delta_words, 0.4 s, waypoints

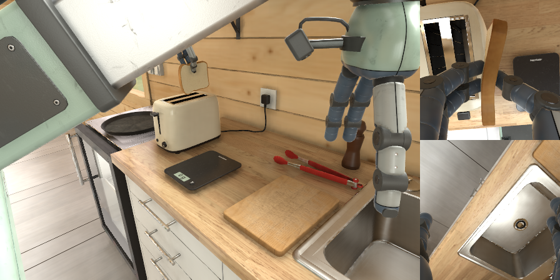R 153 137 252, 0 100 0, 18 0 98, 126, tips 0 -75 146, 12 74 147, -12 74 147. L -73 133 962, 23 96 18, 51 4 -86, 6, tips 0 11 145, 12 -12 147, -12 -13 147. Camera 451, -2 40 92, 100 6 0

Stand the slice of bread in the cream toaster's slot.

R right 0 L left 42 down 5 away 42 tipnear 2 ccw 9 tipright 1 close 1t500499500i500500500m500500500
